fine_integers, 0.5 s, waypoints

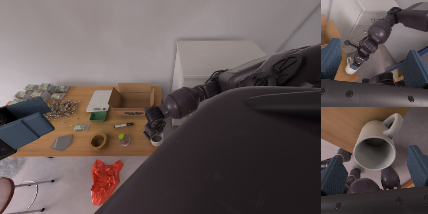R 456 -188 141, 4 1 -100, -4 -100 -2, 94. L 525 44 532, -1 -98 -21, -93 -7 36, 94. Camera 276 -50 718, 39 -40 -83, -71 -71 0
45615,-18844,14140,-31250,621,-549,9400,52460,4426,53162,15338,-10526,8470,9400

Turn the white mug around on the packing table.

44515,-18463,8376,-31406,709,-84,9400,52433,4410,53187,15330,-10528,8473,9400
